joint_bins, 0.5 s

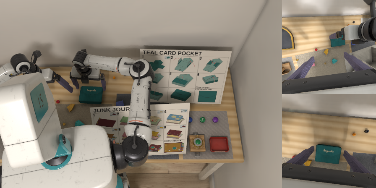R joints 89 19 -107 79 -87 73 -106, 514 -90 852, 0 0 -100, -26 -97 0, 128. L joints 86 32 -84 96 -83 81 -129, 460 55 968, -5 -29 -96, -21 -93 29, 128. Torso joints 383. Base. Camera -191 -219 2151, 43 -8 -90, -20 -98 -1

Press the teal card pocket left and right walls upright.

118 126 124 122 122 120 127 255 128 128 128 128 128 128 128 255 128 128 128 128
